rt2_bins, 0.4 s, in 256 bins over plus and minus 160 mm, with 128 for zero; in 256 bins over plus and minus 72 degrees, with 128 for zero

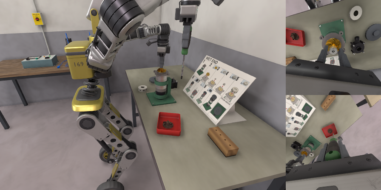R 374 -314 449, -1 0 -100, -50 -87 1, 32. L 395 45 247, 0 0 -100, 40 91 0, 34. Base. Camera 118 -868 565, 14 86 -49, 98 -17 -2

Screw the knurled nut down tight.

0 128 128 128 128 128 128 202 128 128 128 128 128 219 176 128 128 128
